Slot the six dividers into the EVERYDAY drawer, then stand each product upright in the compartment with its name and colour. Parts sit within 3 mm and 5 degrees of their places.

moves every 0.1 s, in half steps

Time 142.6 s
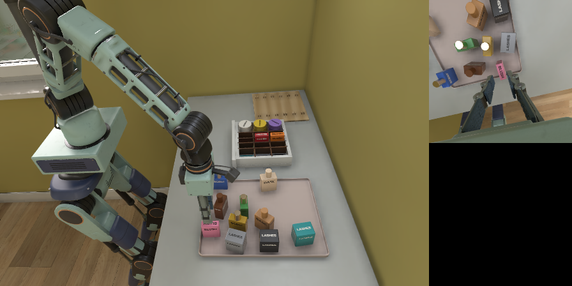C541 R477659368501600501494501400034e416532397

R502542498
R502554498
R500552498
R498542500
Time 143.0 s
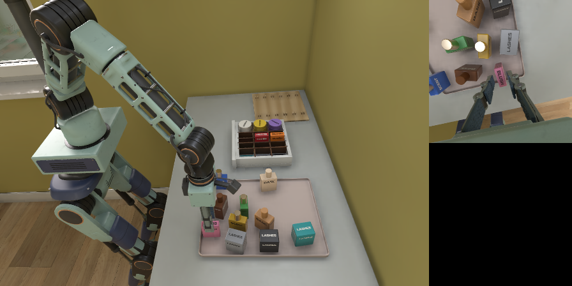C541 R477670368500600500494500400034e421537394

R500530500
R502514500
hold
hold
hold
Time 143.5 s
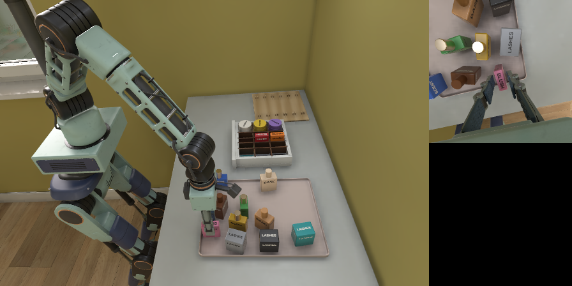C541 R477673368500600500494500400034e422539393

R498500500500498500484
hold
R500500500
hold
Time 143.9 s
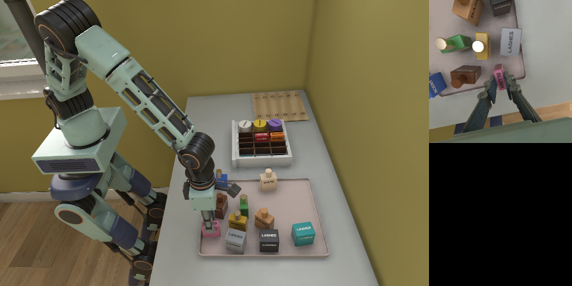C541 R477673368500600500495500400020e422539393

R500500500500500500496
hold
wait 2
R500474500
R500442502
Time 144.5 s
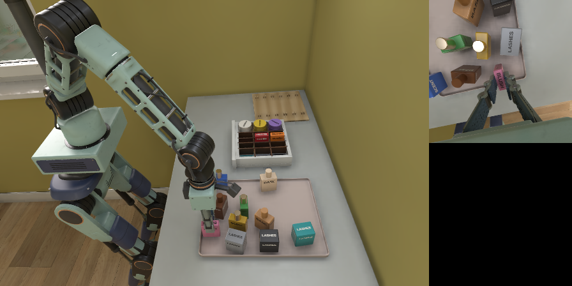C541 R477671368500600500495500400019e421537393

R504414511
R511404526
R520416555
R532438586
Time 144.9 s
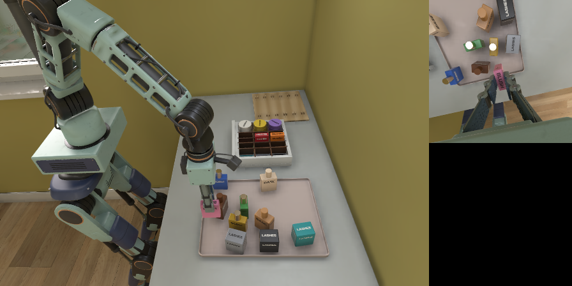C541 R479652374501600500495500400019e415528402

R537464603500502502500
R540482609
R540496609
R543504610e526504530
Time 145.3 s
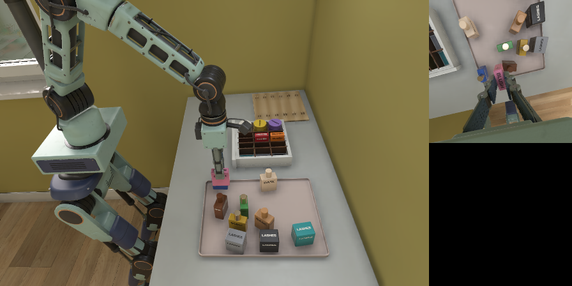C541 R488647398500600500494500400019e418526412

R543508612e530508529
R541512611e534510532
R541512611e535514534
R543512612e539518538
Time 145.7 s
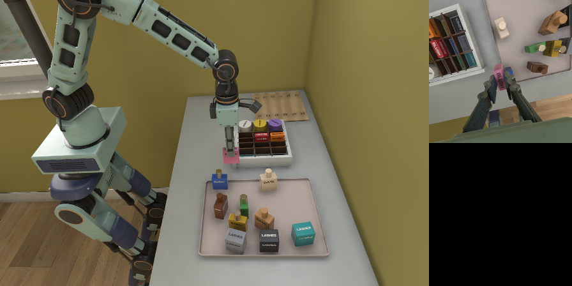C541 R497649422500600500494500400019e425528420

R543512610e540520539
R541512612e540524543
R541512611e540526543
R540512607e540528543
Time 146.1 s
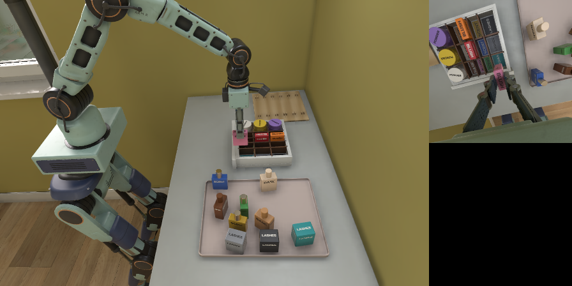C541 R506652447500600500494500400019e435534429

R532510586e531526537
R523506561
R512502532
hold
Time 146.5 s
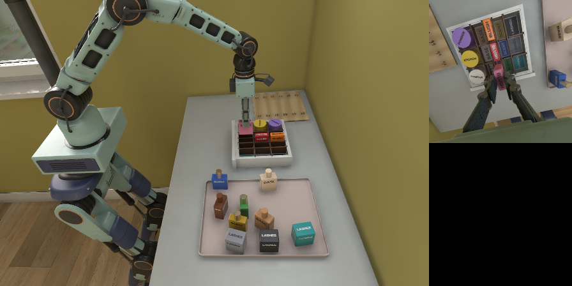C541 R511653461500600500494500400019e440538436

hold
R500500498500502500500
hold
hold
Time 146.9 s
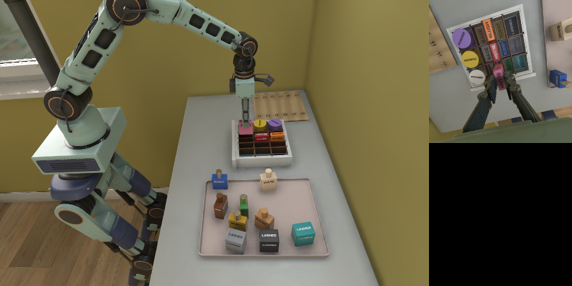C541 R511653461500600500494500400019e440538436

R498520500
R498540500500498500500
R498546500
R500538498
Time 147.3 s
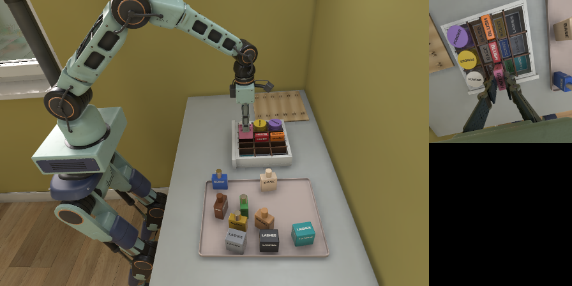C541 R511660461500600500494500400019e443541436

R500536498
R500536500
R500532500
R498526500
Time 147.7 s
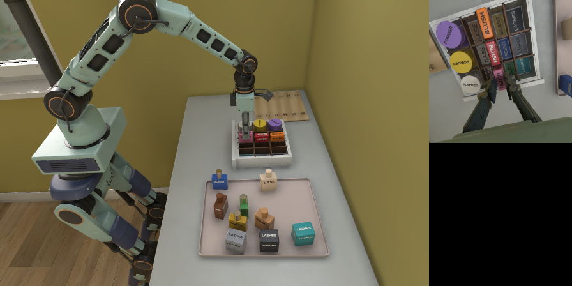C541 R511668461500600500494500400019e446544437

R498514500
hold
R500500500
hold
hold
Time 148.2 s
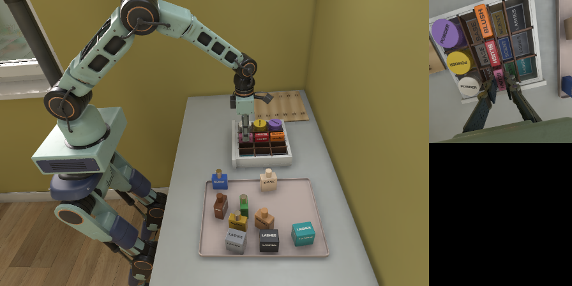C541 R511670461500600500494500400019e446545437

R500504500
R500508500500500498510
hold
hold
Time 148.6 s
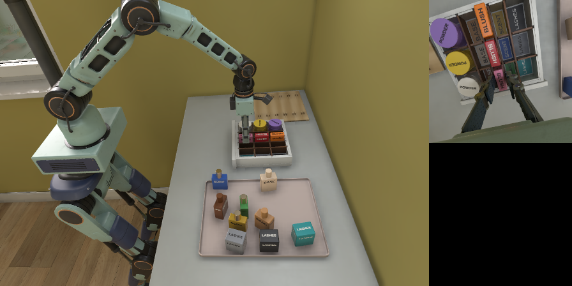C541 R511671461501600500494500400030e446545437

R502500500
R502496500
R500474500
R501452494500502500500
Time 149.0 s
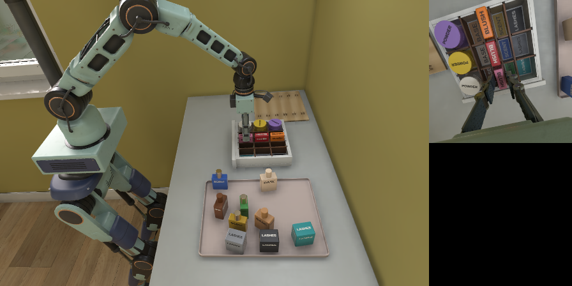C541 R511667461501600500494500400030e446544437

R501442469500504500500
R503446440502504502504
R504464412500506502500
R507484393500508500500
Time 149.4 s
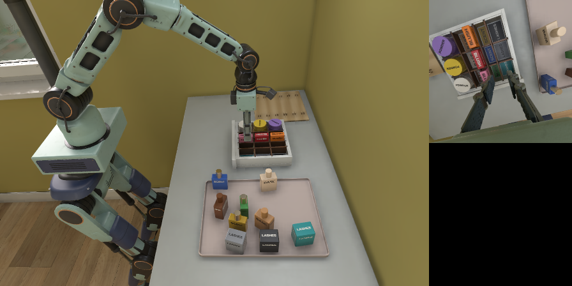C541 R512657446501600500490500400034e440539431

R507494385500510500500e492500443
R507500383500510500500
R507502385500512500500
R505502385500512500500
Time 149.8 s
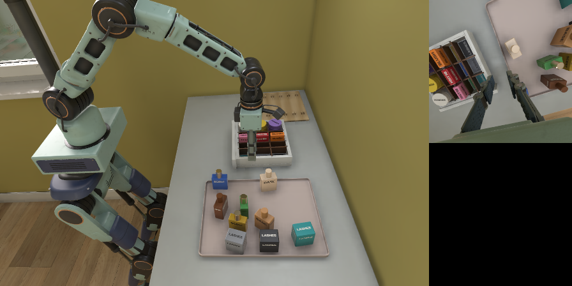C541 R513657420501600501482501402034e439540419

R507502383498510500500
R505502383498510500500
R506502387500512500500
R507502383500510500500
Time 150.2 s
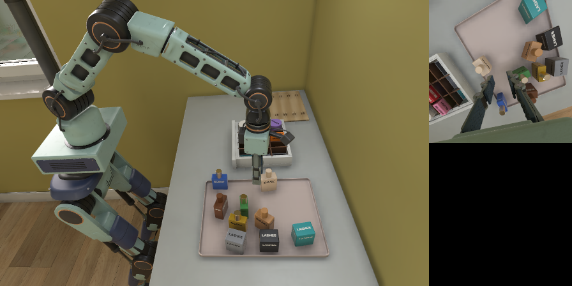C541 R515657395500600501474501404034e439544409

R507502385498508500500
R507502391498508500500
R504502412
R503502436500504498500
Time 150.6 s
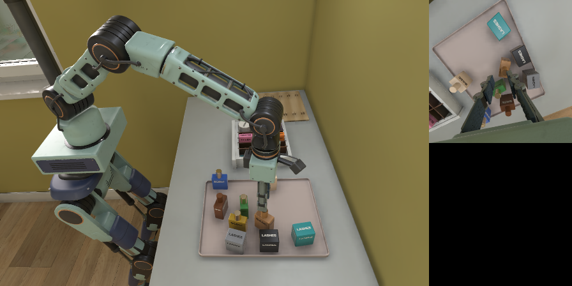C541 R516658373500600501470501405034e440551399

R502500469
R501500492
hold
hold
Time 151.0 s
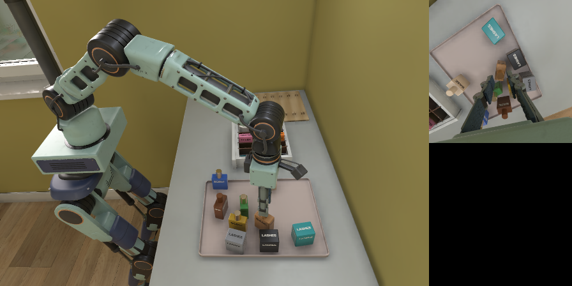C541 R516658370501600500469501405034e440552397

R500518502
R500536502
R500538502
R500528502
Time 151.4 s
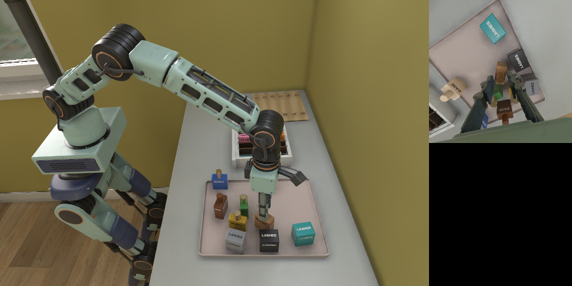C541 R516664371501600500469501405034e441555397

R500516500
hold
R500500500
Re499502494
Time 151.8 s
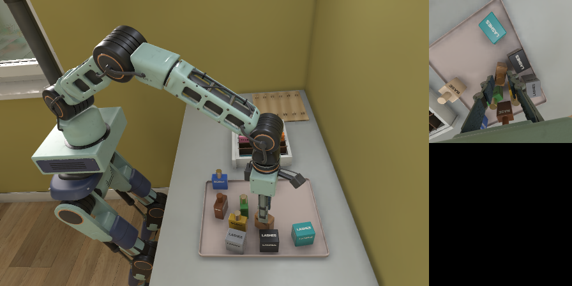C541 R516666371501600500469500405034e442556397

hold
hold
R500500500500500500483
hold
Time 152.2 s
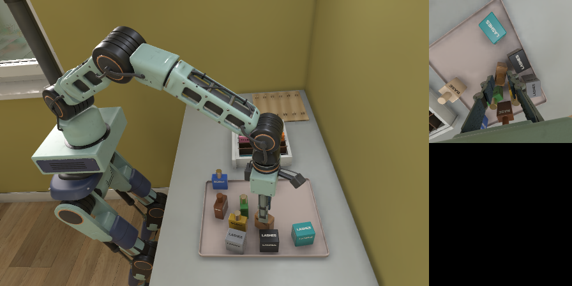C541 R516666371501600500468500405031e442556396

hold
hold
hold
hold
R501470504500496500495
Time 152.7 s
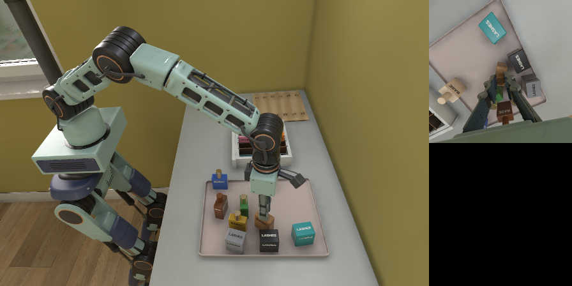C541 R516665371501600500469500405020e442556396

R502440512500494500500
R508414535498490500500
R515410562500484502500
R525422591500480502500
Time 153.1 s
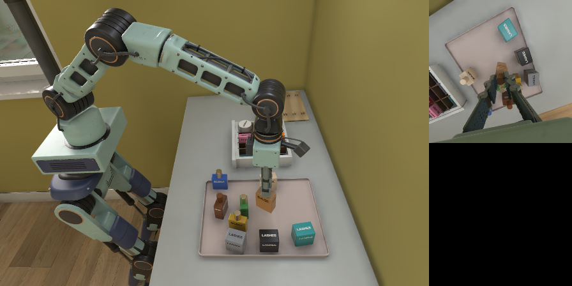C541 R519647381500600500478500402019e439548401

R528444609500478500500
R531470616500476500500
R532482620500474500500
R532494622500472500500
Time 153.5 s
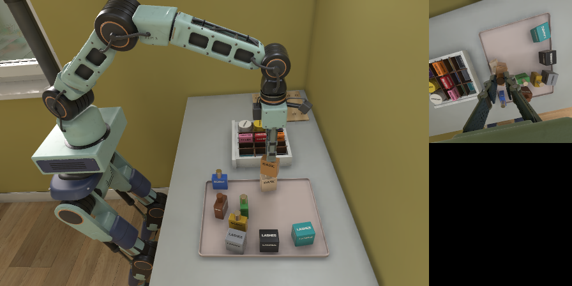C541 R525641407500600500497500400019e441544412

R533500624502472500500e526514540
R533506626502472500500e530522541
R533510622500474500500e531526547
R533512626500474500500e534530555
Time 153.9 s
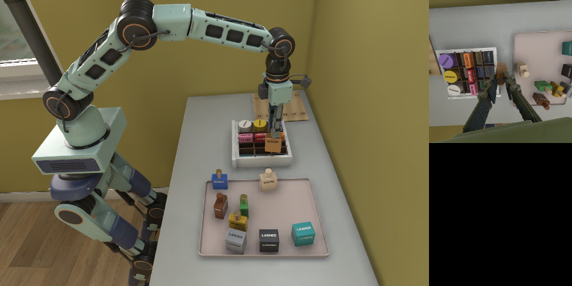C541 R533642435500600500518500402019e447549423

R533514624502476500500
R533514622502478500500
R532514620502480498500
R526510599500486498500
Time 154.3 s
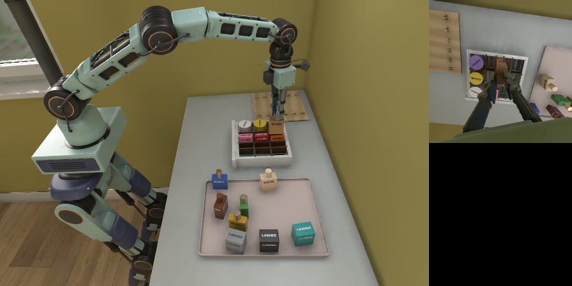C541 R540646461500600500534500406019e455558437

R517506570500492498500
R508502535
hold
hold
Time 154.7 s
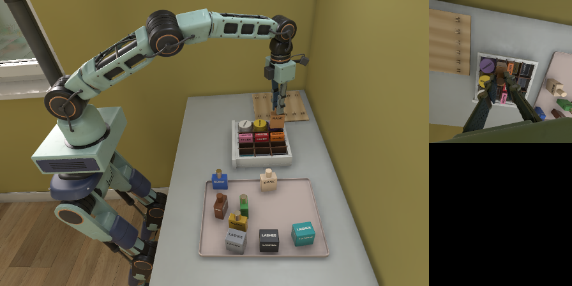C541 R541646468501600500536500407019e457563443

R500500498
R500504500
R500522500500498502500
R500540500
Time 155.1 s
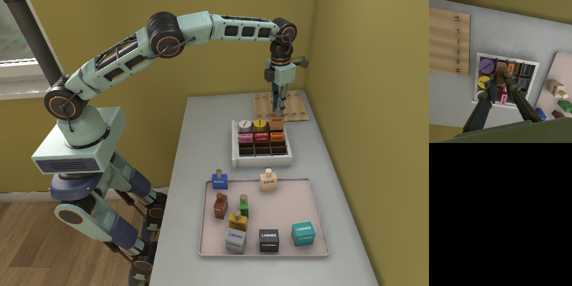C541 R541650468500600500536500407019e458564443

R500544500
R500538500
R500534500
R500534500
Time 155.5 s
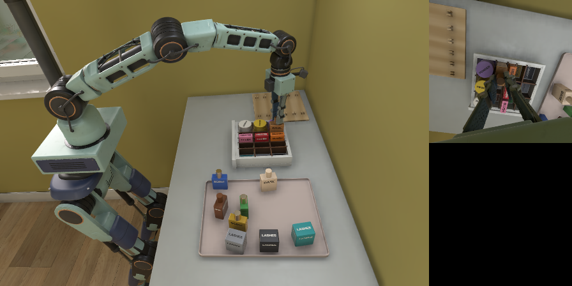C541 R541658468500600500536500407019e459568443

R500530500
R500526500
R500516500
hold
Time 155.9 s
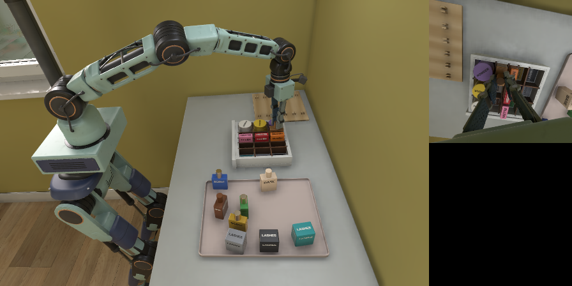C541 R541663468500600500536500407019e460570443

hold
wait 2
R500502500
R500504500500500498510
R500504500
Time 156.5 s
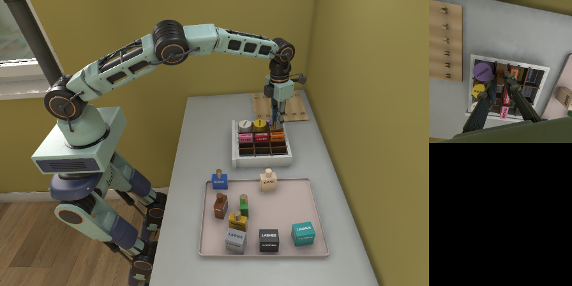C541 R541663468501600500536500407024e460569443

hold
hold
R500496500
R500474500
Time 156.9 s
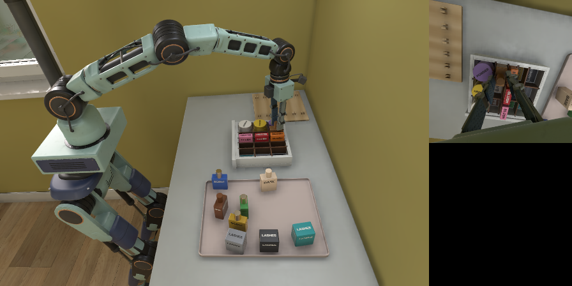C541 R541663468501600500536500407030e460569443

R499454492500502500500
R492456465500504500500
R483470432500506500525
R480486400500510500500
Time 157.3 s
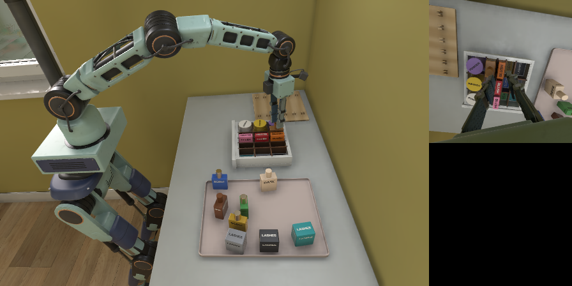C541 R539655457501600500533500406031e457562438

R475498385500512502500e477468429
R473504377500514502500
R473506375500514500500
R473504377500516500500
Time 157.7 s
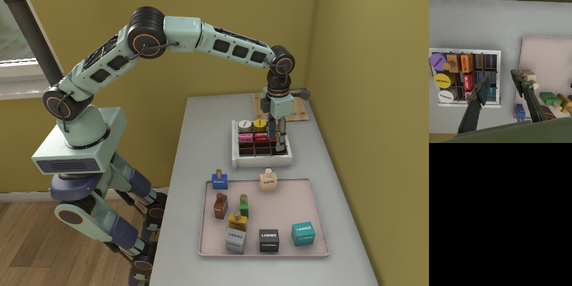C541 R533656430501600500522500403055e452555423

R471504375500518502500
R474504379500516502500
R473504375498516500500
R473504375498518500500
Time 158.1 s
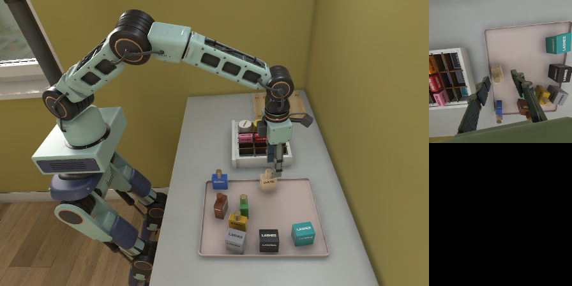C541 R527656403501600500510500400055e447552411

R474504379500518500500
R473504375500516500500
R473504377500514500500e484518444
R474504379498514500500e484524444
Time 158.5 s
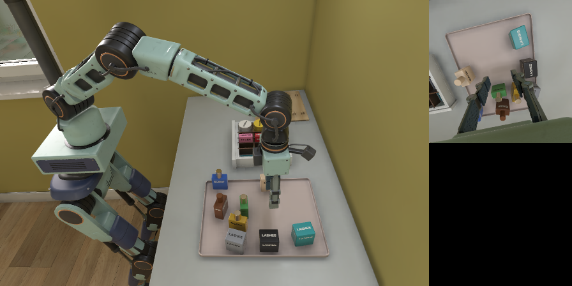C541 R521657375501600501497501400055e442555399

R475504385498512500500e487526452
R480502404500508500500
R485502428500506500500
R491504463
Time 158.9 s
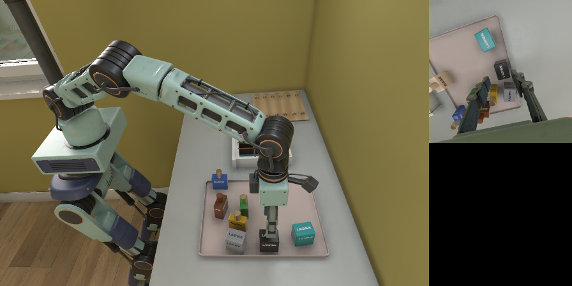C541 R517658356501600501491501400055e440561390

R498500490
hold
R500500502
hold
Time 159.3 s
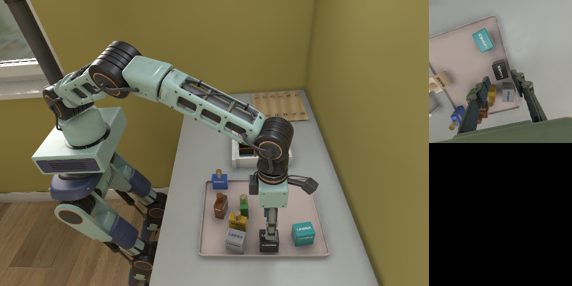C541 R517658356501600500491500400055e440561389

R500504500
R500522500500498500500
R500544500
R500556500500498500500
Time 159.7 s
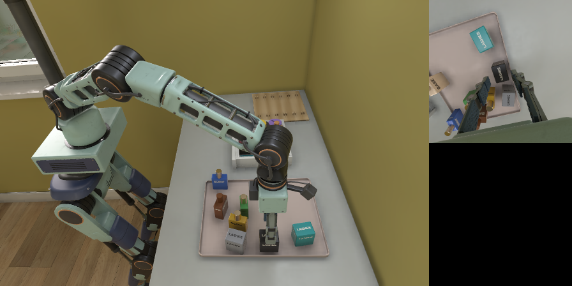C541 R517664356500600500492500400055e441563389

R502556500
R500546500
R500530500
R500516500
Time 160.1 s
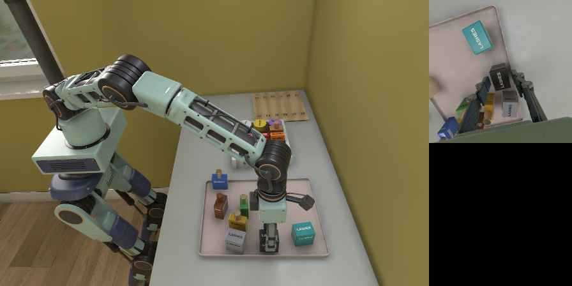C541 R517673356500600500493500400055e443568388

R500504500
hold
hold
R500500500500500500483
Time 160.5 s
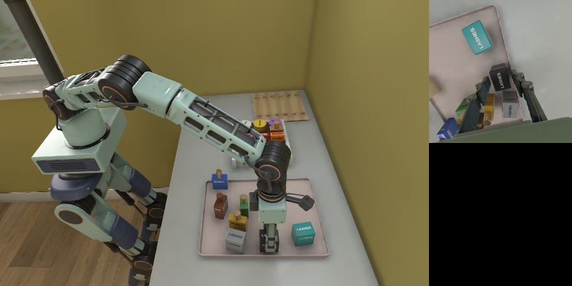C541 R517673356501600500493500400055e443568388

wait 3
R500500500500500500497
hold
R500500500500500500497
hold
hold
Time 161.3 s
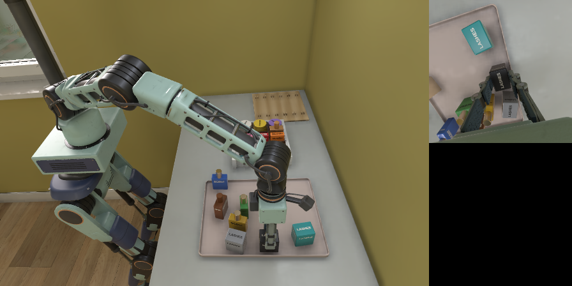C541 R517673356501600500493500400039e443568388

R500474502
R501446506
R507422525
R513412548
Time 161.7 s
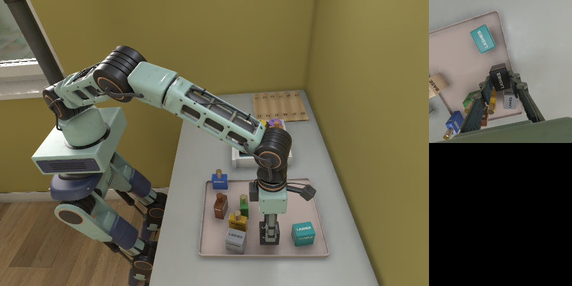C541 R518663358501600500493500400039e441562390

R520422574
R524436595
R527456605
R530468608
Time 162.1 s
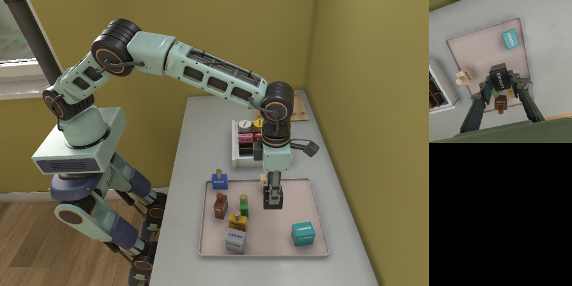C541 R523649377501600500493500400039e441552400

R529482613
R529490613500498500500
R531494612e520500543
R531498616
